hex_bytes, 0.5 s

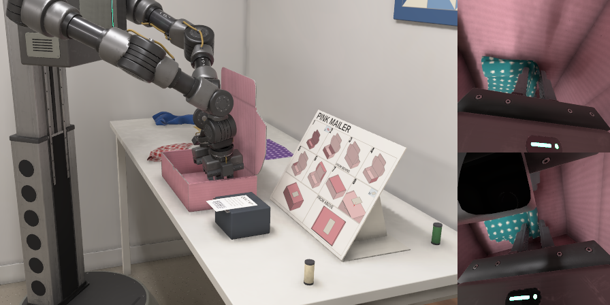R -7 602 1595, 7 98 21, 94 -14 32, 22. L -32 603 1666, 18 98 -12, 94 -13 32, 22. Base. Camera 1412, 0 29 96, 100 -1 0

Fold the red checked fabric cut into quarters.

80486080C7478177DDCD080C85E80673F80B820CDD800800800
